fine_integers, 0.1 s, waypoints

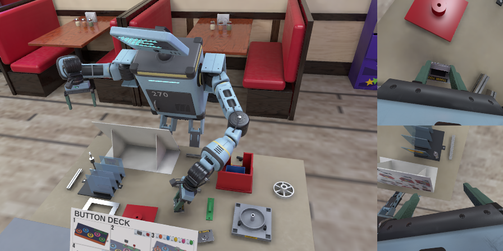R 375 -372 346, 16 7 -98, 41 -91 0, 110. L 641 186 53, 16 -48 -86, -95 -32 0, 44. Base. Camera 1412 492 1074, -78 -23 -58, -25 97 -5
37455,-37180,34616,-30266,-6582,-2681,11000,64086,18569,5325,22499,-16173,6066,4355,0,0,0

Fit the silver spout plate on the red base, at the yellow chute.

37497,-37212,34627,-30267,-6586,-2677,11000,63328,21472,7325,20745,-21539,8182,3356,7,1,12
